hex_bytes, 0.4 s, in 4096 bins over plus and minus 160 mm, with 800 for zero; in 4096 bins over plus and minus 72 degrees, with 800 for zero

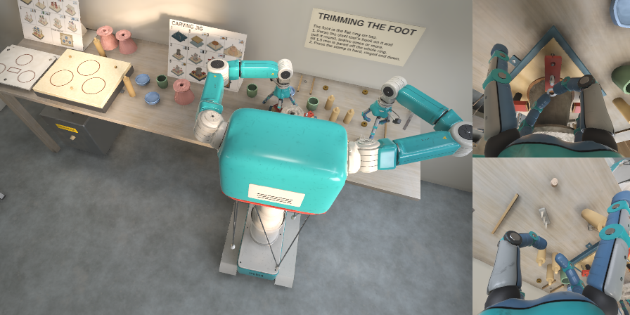R 597 1067 826, 0 100 0, -95 0 32, 22, tips 0 -18 111, 96 0 109, 0 18 111, -96 0 109. L 215 1148 993, 3 100 -7, 26 6 96, 11, tips 0 13 110, 82 0 119, 0 -12 111, -83 0 119. Base. Camera 1256, 0 86 52, 100 0 0

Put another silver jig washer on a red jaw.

800800800800800800D4080080080080080080080080080080080080081B81F8C0800800800FFF800800800800800800800800800800800800800800800
